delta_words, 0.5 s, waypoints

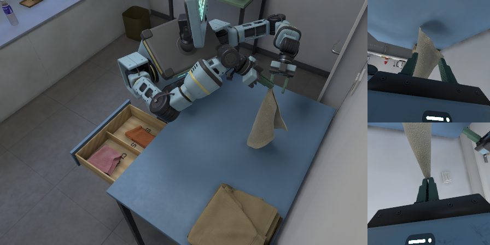R 310 764 806, 81 58 -11, 12 1 99, 3. L 409 947 968, -30 62 -73, 92 -1 -39, 51. Base. Camera 1962, -2 77 63, 100 3 0

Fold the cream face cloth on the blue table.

R left 31 away 14 ccw 5 tipright 1 close 1 L right 6 down 5 near 18 cw 14 open 3 B500500500
